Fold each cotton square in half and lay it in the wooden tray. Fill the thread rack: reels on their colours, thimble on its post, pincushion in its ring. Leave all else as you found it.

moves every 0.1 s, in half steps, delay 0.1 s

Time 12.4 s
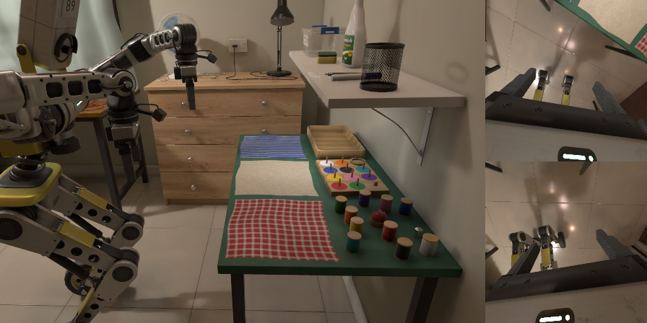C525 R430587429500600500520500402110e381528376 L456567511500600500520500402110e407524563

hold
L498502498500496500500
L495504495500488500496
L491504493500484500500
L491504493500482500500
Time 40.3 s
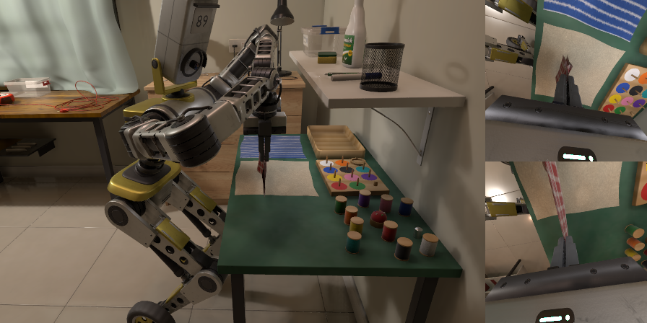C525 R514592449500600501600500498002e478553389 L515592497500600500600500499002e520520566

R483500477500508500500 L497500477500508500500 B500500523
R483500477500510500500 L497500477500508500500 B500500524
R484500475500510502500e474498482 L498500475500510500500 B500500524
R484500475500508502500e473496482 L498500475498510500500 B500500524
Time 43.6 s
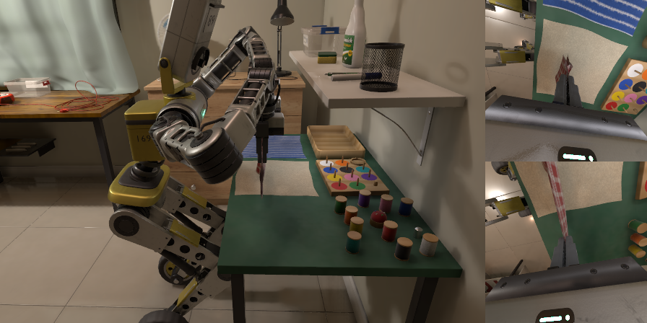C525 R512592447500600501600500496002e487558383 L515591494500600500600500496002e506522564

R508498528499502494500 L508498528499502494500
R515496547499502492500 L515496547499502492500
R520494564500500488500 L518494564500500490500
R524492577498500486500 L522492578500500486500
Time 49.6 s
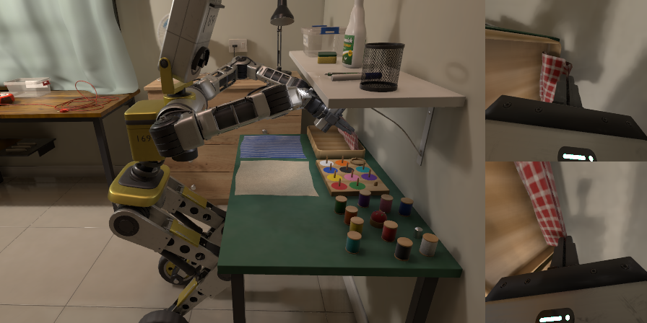C525 R597601524579561495561421497002e522554463 L600601572579561495561421496003e497552613

R471518502501500516500 L471518502500500516500
R471518502502500514500 L473518502500500514500
R474520500500500514500 L473520502502500514500
R474522500500502516500e498496500 L474520500502500514500
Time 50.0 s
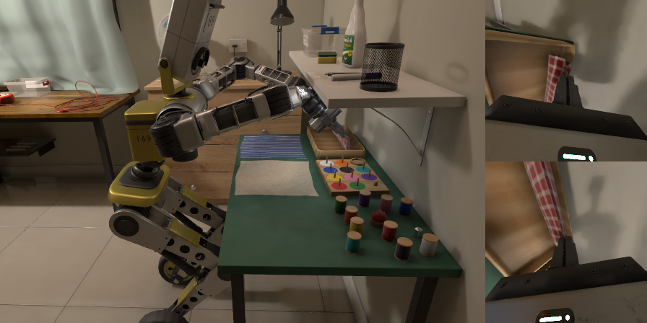C525 R591605524572570496570428497002e522555462 L594605572572569496569428496003e496552614

R476522500502502514500 L476522500502500514500
R477522503502500514500 L477522503500498514500
R478524501500500514500 L477524503500500514500
R478524501500500514500 L478524501500500514500
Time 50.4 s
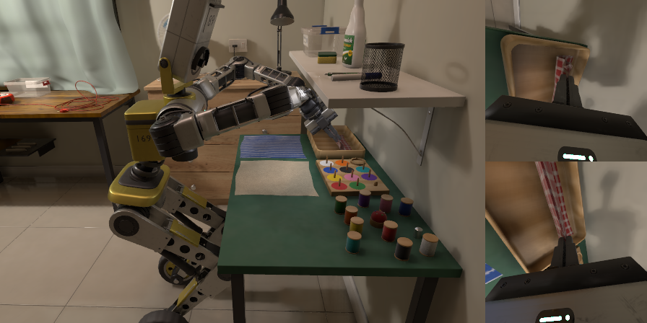C525 R586610525564577496577436496002e523555462 L589610572564577496577436496002e495552615

R478524501500500514500 L480524501502500514500
R482522501500500512500 L482522501502500512500
R484522501500500512500 L484522501500500512500
R486520500500500512500 L486522500500500512500
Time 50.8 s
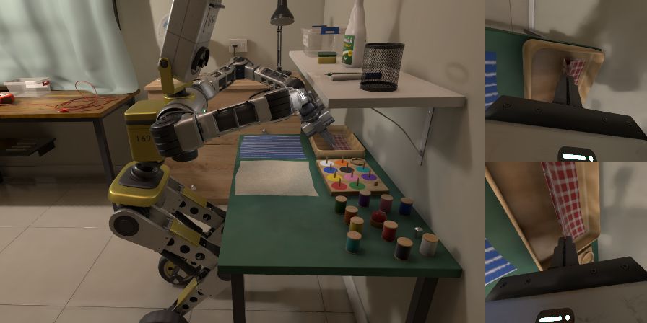C525 R582614525557582496582443495002e523558462 L585614572557582497582443495002e496553615

R486520500502500512500 L488518500502500512500
R488516500502500510500 L488516500500500512500
R492512501501500508500 L492512501501500508500
R496508501499500506500 L496508501501500504500
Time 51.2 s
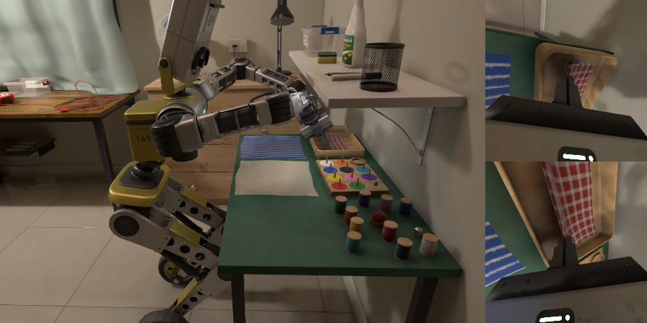C525 R579618525550587497587450495002e524560461 L582618573550587497587450495002e497553614

R498504500 L498504502
hold
hold
R502500500500500498510 L500500500500500500510
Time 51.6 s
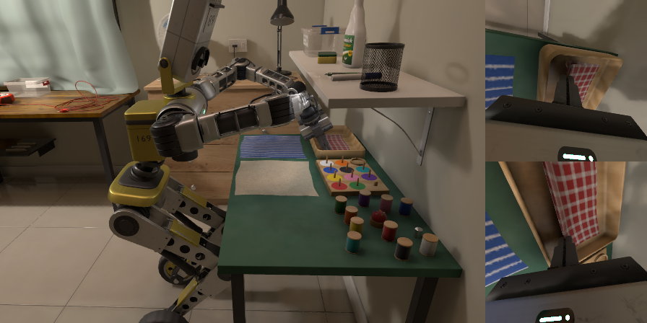C525 R579619525548588497587452495005e524560462 L582619573549587497587451495008e497554614

R502500500500500498508 L500500500500500502508
R502498500 L502498500
R504498501500500500504 L502496500500500500504
R504498501 L502498498
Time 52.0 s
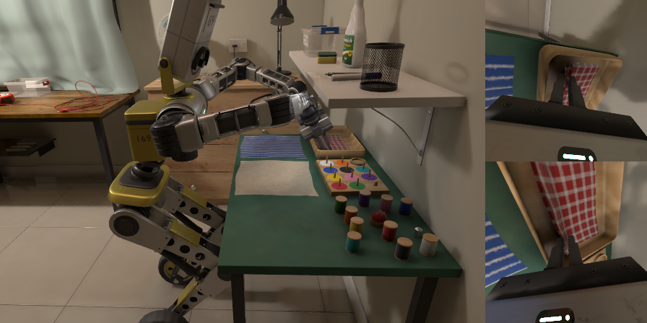C525 R579619525549587497587451495014e523560462 L582619573548588497588452495015e497553614

R502498500 L502498498
R498496500500500498500 L500496500498500498500
R496492499501500496500 L496492501499500496500
R492484501499500492500 L492484501499500492500
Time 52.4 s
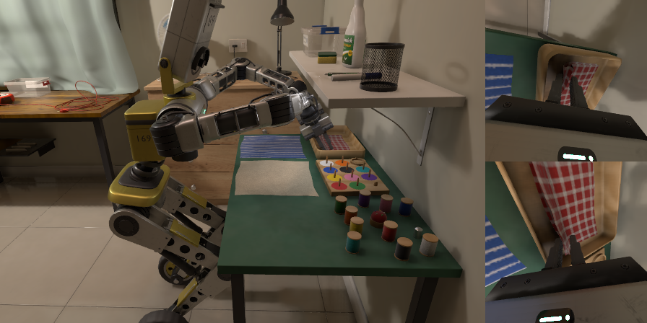C525 R579618525550587497586450495016e523559461 L582618573549587497587450495016e497553614

R488476500500500488500 L488476500500500488500
R484472501500500486500 L484472500500500486500
R482470499498500486503 L482472499500500484503e470510524
R478472501499500484500 L478472501499500484500
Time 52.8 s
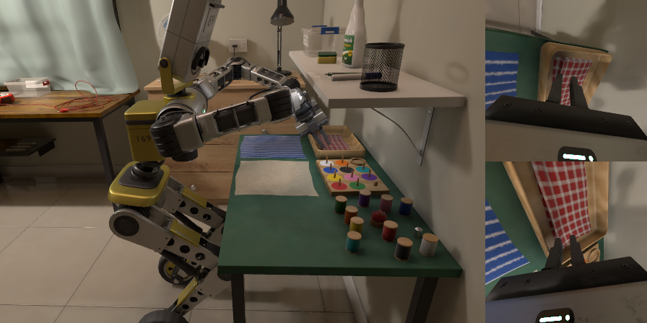C525 R576612525559581497581441495017e523555459 L578612573558581497581441495019e491554619

R475474502499500484500 L475474502499500484500
R480478501500500486500 L480476501498500486500
R486484500500500490500e494480501 L486484502499500492500
R492494499 L494492501501500496500
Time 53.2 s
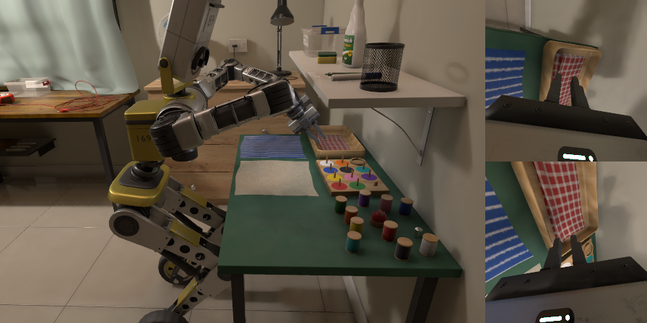C525 R572607525567574496574433496019e522550458 L574607573566575496575434496019e484556623

R496498501 L498498500
R500500500
hold
hold
R491502503499500504500 L491502503499500504500
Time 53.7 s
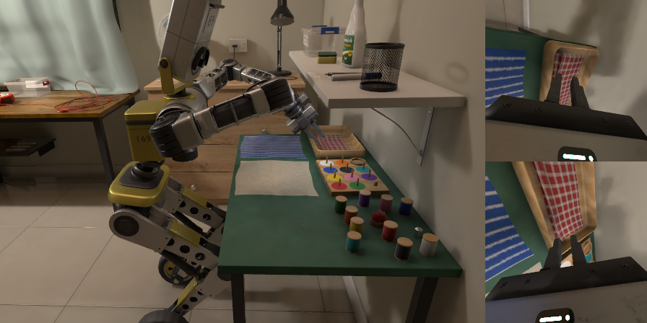C525 R571607526567574496574433496019e521549459 L573607573566575496574433496019e484556623

R481502503500500510508 L481502503501498508508
R465500505501500516500 L465502505502498514500
R451500504501500520508 L451502504501500522511
R436504506500500526500 L436504506500500528500
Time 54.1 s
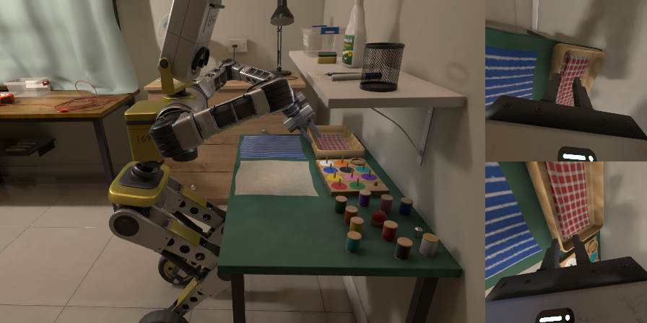C525 R562607527557582497582443496035e522549458 L565607574556583497583444496035e481556624

R430508507501500531507 L430506507501500531507
R428510507503500533500e502504498 L428508505501502533500
R430512505503500535507e502504500 L430512505501500535507
R432516506501500535500 L432516506503500535500
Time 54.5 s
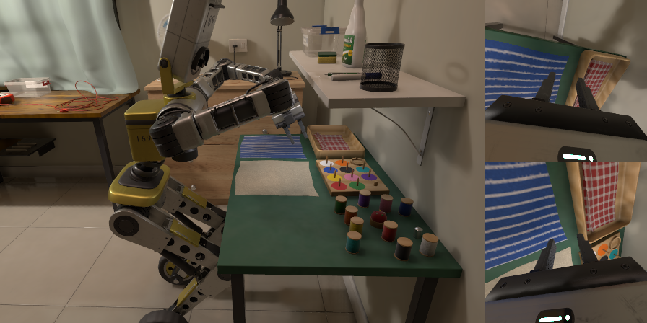C525 R548609528537593498593463495049e522550458 L551609576537593497593463495049e478556626

R432518506501500535506 L435520504503500535507e498494500
R432518506501500535500 L437518504503500535500e498492500
R437520504501500533505 L439518505501500533504
R444522506502500529500 L447520504502500529500
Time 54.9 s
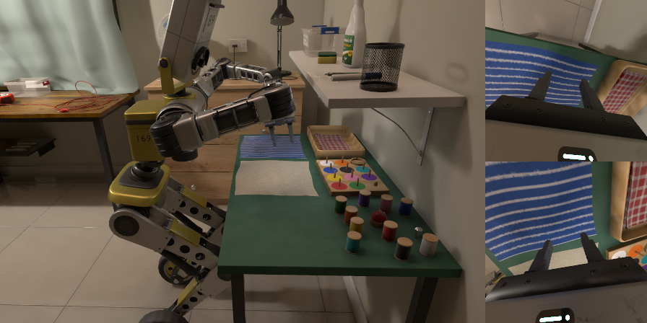C525 R532614530510600499599490495060e523555458 L535614577510599499599490495060e477556626

R457522503503502523500 L457522503501500522500
R471524502502502514500 L473526504501500516500
R486528502501500508500 L486528502
R494528501 L494526501499500504500
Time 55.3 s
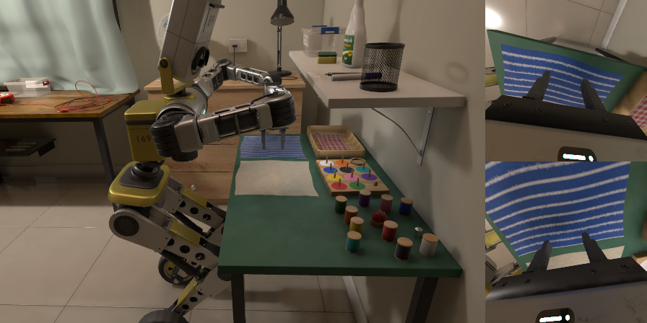C525 R527619530500600500600500494060e524560458 L530619577500600500600500495060e477557626

R498522500 L498524500
R500516500 L500516500500500500500
R502510500 L500510500
hold
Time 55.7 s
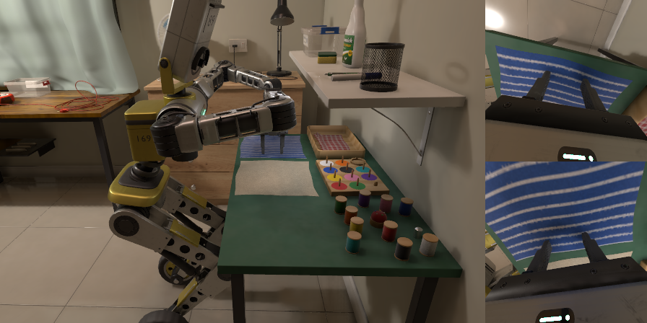C525 R527622530500600500600500494060e524562458 L530622577499600500600501495060e478558626

R500502500
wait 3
R500502500 L500502500
R500504500 L500504500
R500506500 L500504500
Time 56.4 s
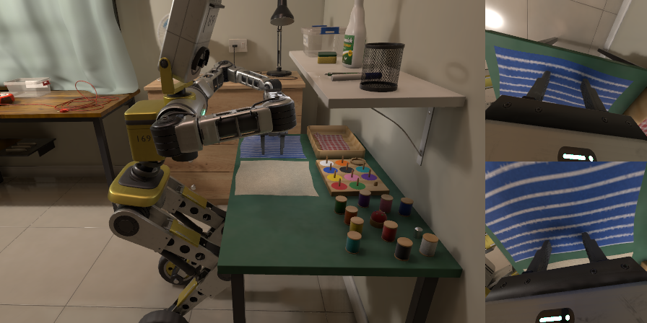C525 R527623530500600500600500494060e524563458 L530623577500600500600500495060e478558626

R500506500
L500502500
R500504500 L500504500
L500504500
hold
R500506500
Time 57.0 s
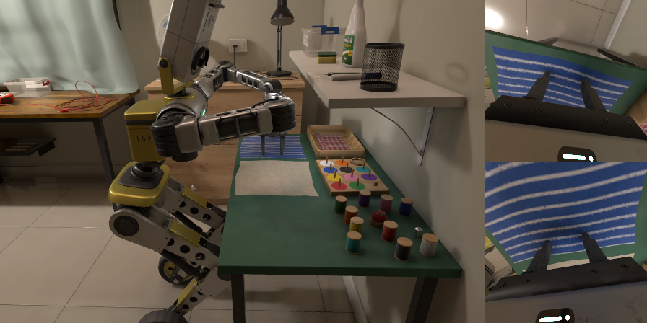C525 R527623530500600500600500494060e525563458 L530623577500600500600500495059e478558626

hold
hold
R500504500 L500506500
L500504500
R500506500500500500492 L500504500500500500492
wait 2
R500504500
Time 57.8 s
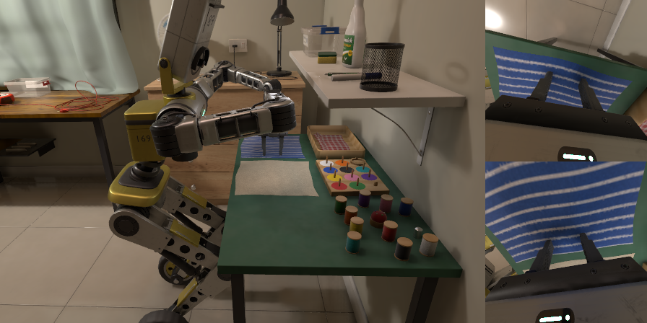C525 R527623530500600500600500494052e525563458 L530623577500600500600500495052e478558626

R500504500498500500494 L500504500500500502495
hold
R502504500500500500493 L500504500500500500493
L498506500
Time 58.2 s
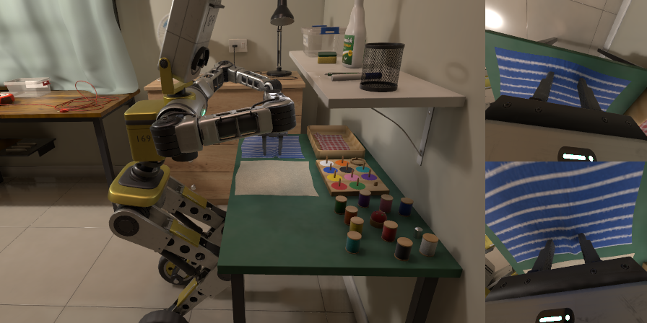C525 R527623530500600500600500494040e524563458 L530623577500600500600500495040e478558626

hold
R500506500
R500506500500500500494 L498506500500500502494
hold
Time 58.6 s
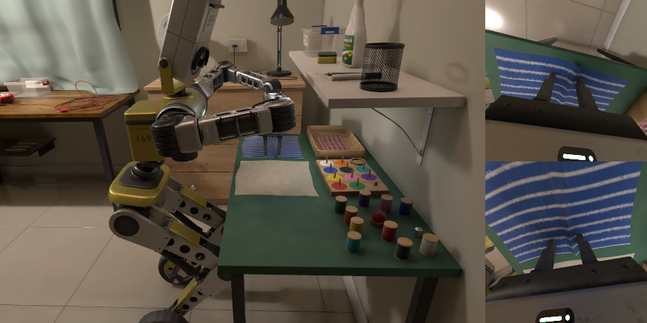C525 R526623530500600500600500494035e525563458 L530623577500600500600500495035e478558626

R502506498500500500493 L500506500500500500493
L500508500
R500506500500500500493 L500508500500500502494
L500506500
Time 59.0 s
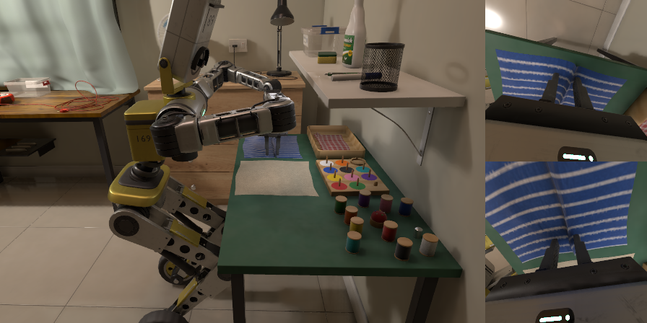C525 R526623530500600500600500494023e525563458 L530623577500600500600500495023e478558626

R502506500498500500494 L500506502500500500493
hold
R500506498500500500493 L498506502500500502493
hold
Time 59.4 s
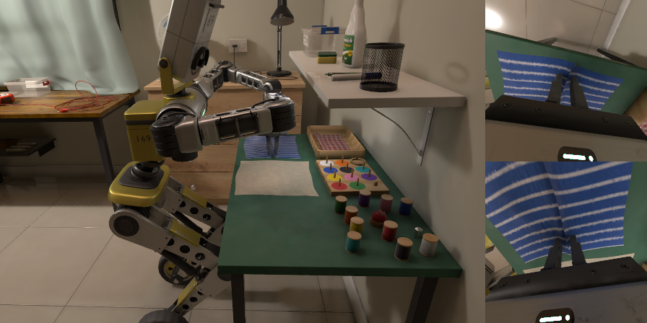C525 R526623530500600500600500494011e525563458 L530623577500600500600500494010e478558626

R502506498500500500496 L498506500500500500497
hold
R502506500498500500495 L498508500
hold
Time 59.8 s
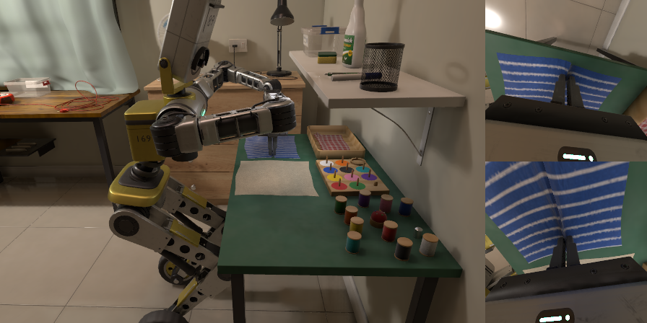C525 R526623530500600500600500495002e525563458 L530623577501600500600499494006e478559626

hold
R500508500
L498506500
R502506500
hold
L498508500
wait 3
R500508500
L498506502
hold
R502506500 L498508500
hold
hold
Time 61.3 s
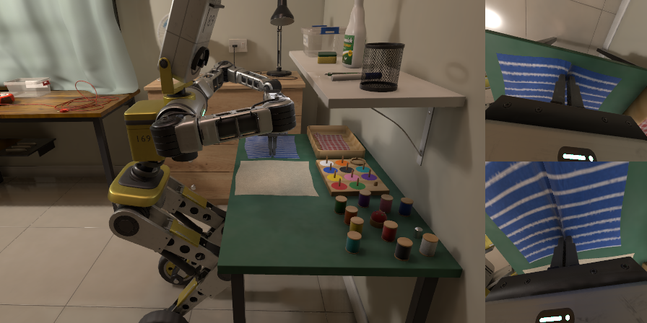C525 R526623530500600500600500494002e524563459 L530623577501600500600499494006e478559626

R500508500 L498506500
hold
hold
hold
R502506500 L498508502
hold
hold
R500508500 L498506500
hold
hold
R502506500 L498508502
hold
hold
R500508500
L498506500
hold
hold
R502506500 L498508502
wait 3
R500508500 L498506500
hold
hold
L498508502
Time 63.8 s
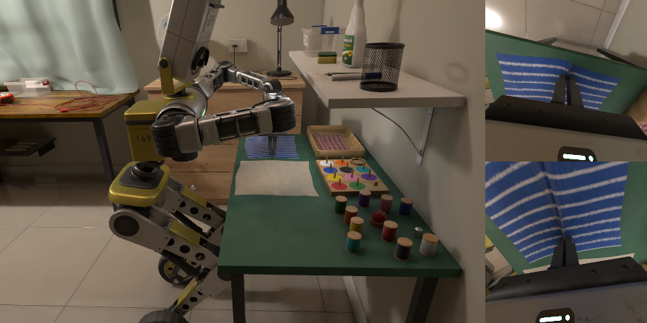C525 R526623530500600500600500495002e525563458 L530623577501600500600499494006e478559626

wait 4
L498506500
hold
hold
R502506500 L498508502
hold
hold
L500500500500500502503
L498500500501500504504
L496498499
L496496501500500500510
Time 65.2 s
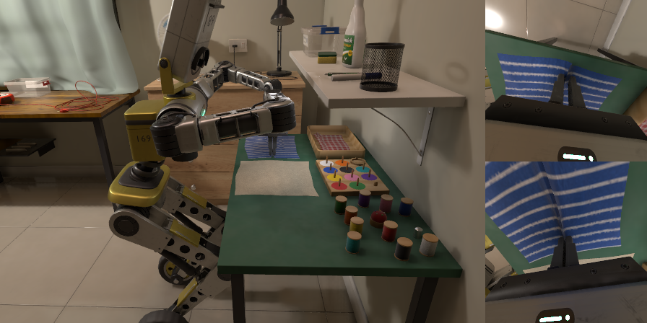C525 R526623530500600500600500495002e524563458 L530623577499600500600501494010e478558626

L494496501
L492498501500500500507
L492500501
L492502501
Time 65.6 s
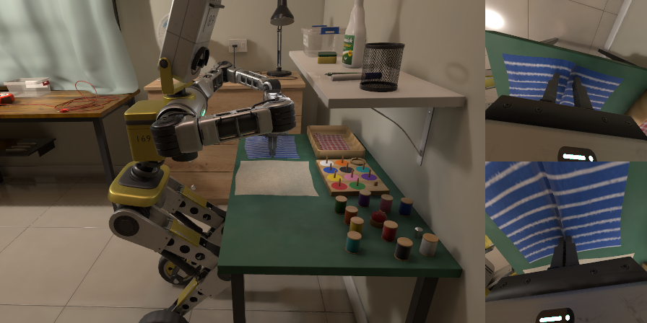C525 R526623530500600500600500495002e525563458 L528622577499600500600501494027e477559627

L496504501
L498506500
hold
L500502500
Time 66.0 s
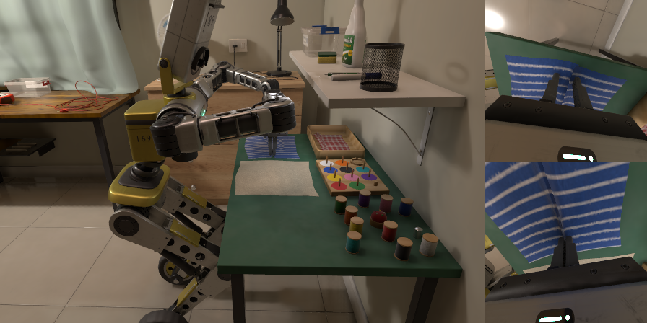C525 R526623530500600500600500495002e525563458 L527623577499600500600501494027e476559627

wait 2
L500502500
L502506500500500498500
L502508500
L500510500
hold
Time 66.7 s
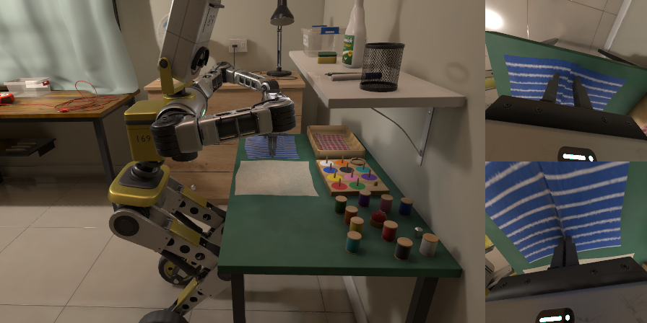C525 R526623530500600500600500495002e525563459 L527623577501600500600499494027e476560627

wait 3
L500508500
hold
L502508500498500502494
hold
L504508501500500500493
L504508501
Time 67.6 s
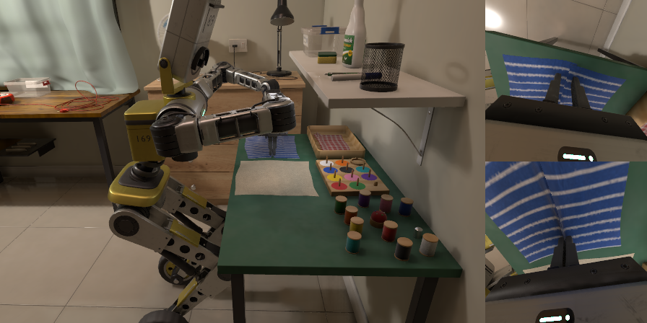C525 R526623530500600500600500495002e525563458 L528623577501600500600499494017e476560627

L502510500500500502496
L504510501
L504508501500500502494
L508508501500500502494
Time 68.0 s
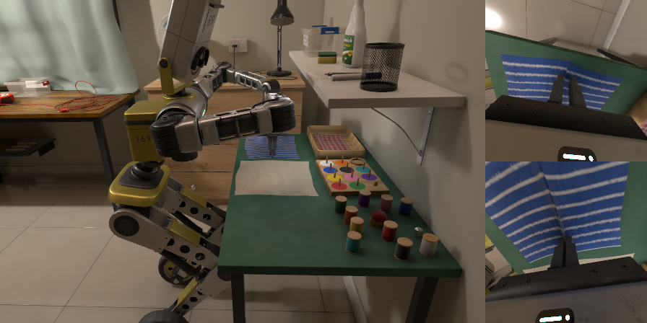C525 R526623530500600500600500495002e525563458 L529623577501600500600499494003e477559627

L506508501
L504508501500500500495
hold
hold
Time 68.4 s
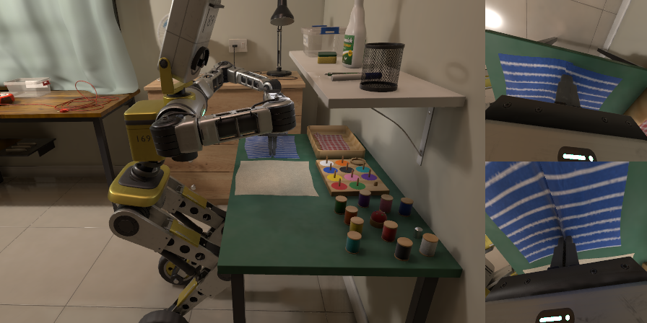C525 R526623530500600500600500495002e525563459 L530623577500600500600500495000e478559627

L502500500
L502500500500500498507
L502496500
L500494500500500500519
L498494500
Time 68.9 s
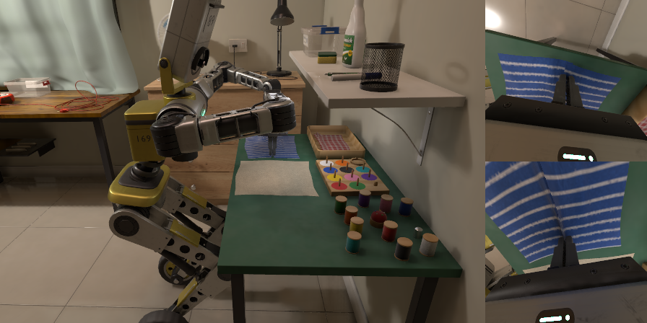C525 R526623530500600500600500495002e525563458 L530622577501600500600499495021e477559627

L496498501500500500513
L496502501
hold
L500506500
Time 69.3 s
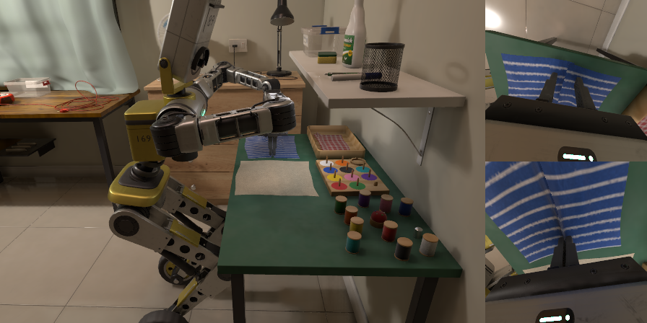C525 R526623530500600500600500495002e525563458 L529622577501600500600499495034e477559627

L500508500
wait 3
L500502500
L500506500
L500510500
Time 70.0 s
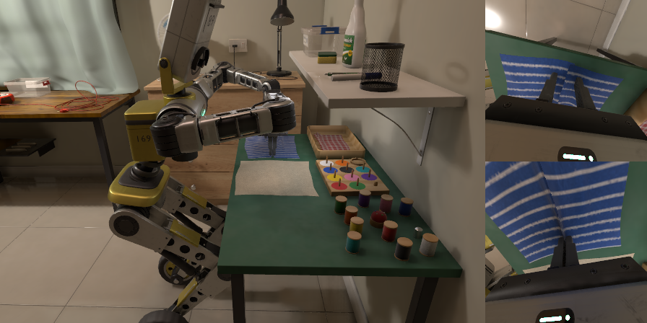C525 R526623530500600500600500495002e525563459 L529623577501600500600499495034e477560627

L500512502
L500510502
hold
hold
L500508500
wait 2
L502508500500500500506
hold
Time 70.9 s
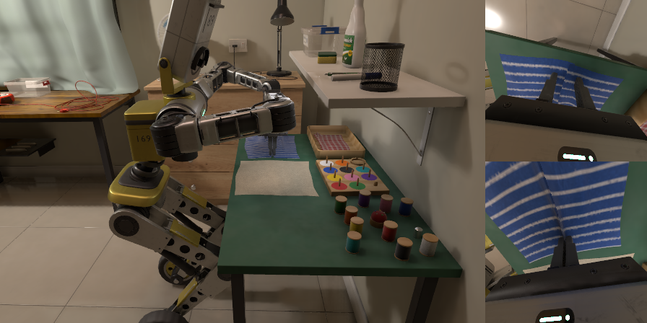C525 R526623530500600500600500495002e525563458 L529623577501600500600499495039e477560627

L502510500500500500506
L502508500
L502508500500500500506
hold
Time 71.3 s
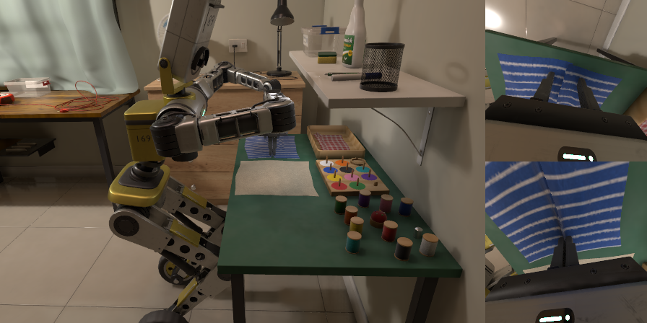C525 R526623530500600500600500495002e525563458 L530623577501600500600499495051e478559626

L502510500500500500506
L502508500
L502508500500500500506
hold
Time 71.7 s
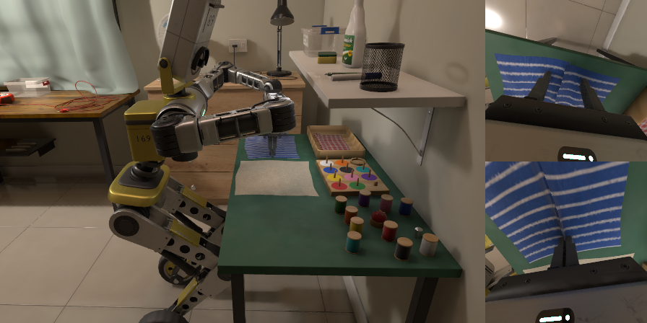C525 R526623530500600500600500495002e525563458 L531623577501600500600500495062e479559626

hold
L502508502
hold
L500508500500500498500
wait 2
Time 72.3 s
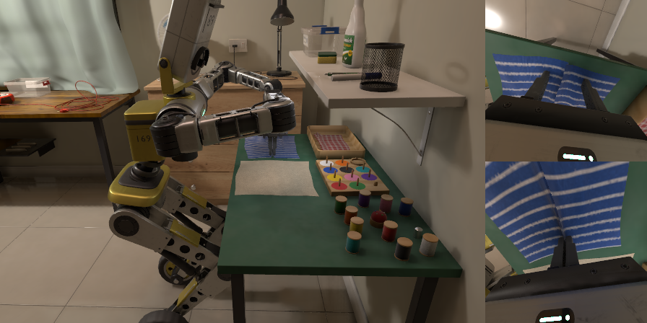C525 R526623530500600500600500495002e525563459 L531623577501600500600499495062e479559626

L500510502500500500490
L498508502500500498490
L496508501500500498496
L494508501
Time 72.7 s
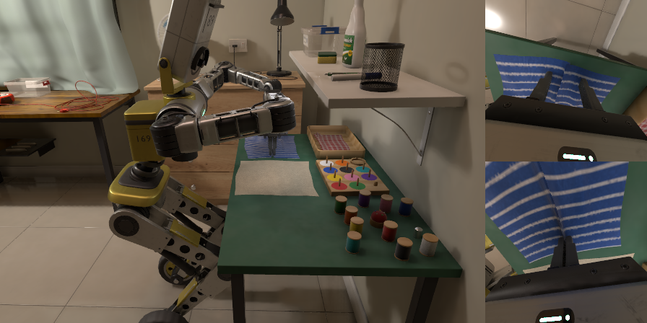C525 R526623530500600500600500495002e525563458 L530623577501600500600499495049e478559626

L494508501500500498494
L494508501
L494510501500500500494
L492508501500500500496
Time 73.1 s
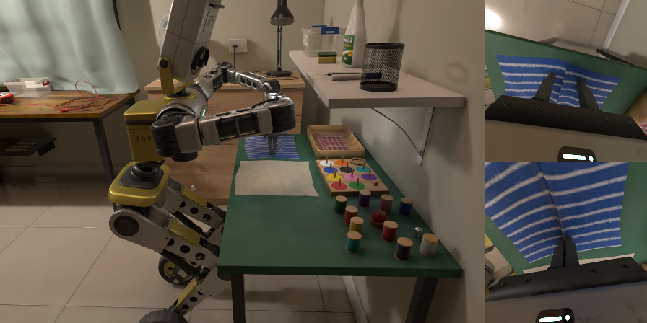C525 R526623530500600500600500495002e525563459 L529623577501600500600499495037e477560627

L494508501500500500495
L491508503
L492508501500500500490
L498508502
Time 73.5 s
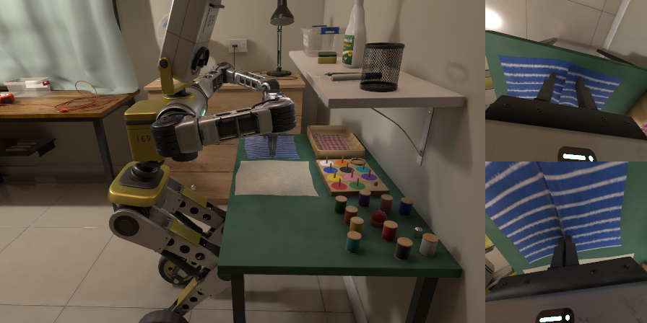C525 R526623530500600500600500495002e525563458 L528623577502600500600498495039e476560627

L500508500500500502484
L506506501
L508506501500500500497
hold
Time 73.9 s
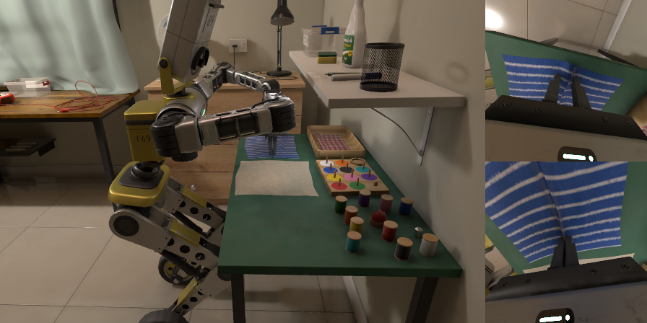C525 R526623530500600500600500495002e524563459 L528623577500600500600500495021e477560627

L504506501500500498500
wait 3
L506506501500500498491
L508506501
L510506500500500500494
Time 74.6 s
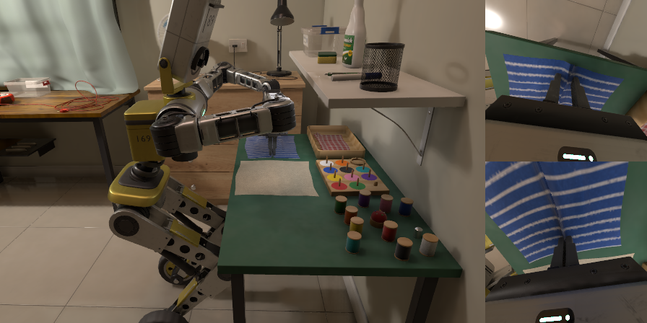C525 R526623530500600500600500495002e525563458 L529623577501600501600499494013e477560627

L514506500500500500494
L512506500
L508506501500500498495
hold
